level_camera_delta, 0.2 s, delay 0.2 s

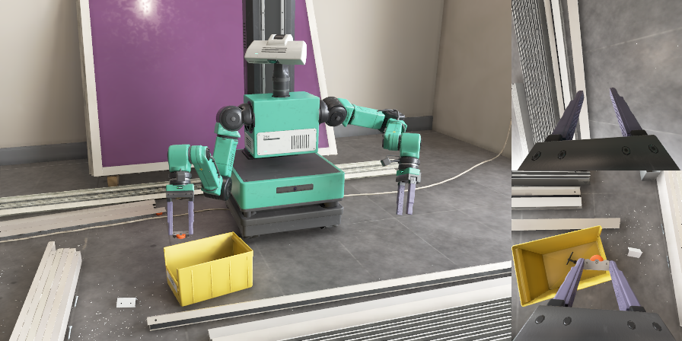R -233 603 1257, 3 88 -47, -99 -3 -10, 47. L 476 614 1406, -16 88 -45, -23 41 88, 50. Camera 791, -1 31 95, 100 2 0

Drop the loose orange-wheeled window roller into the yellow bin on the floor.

R589522515504471499490 L500500500500500500500
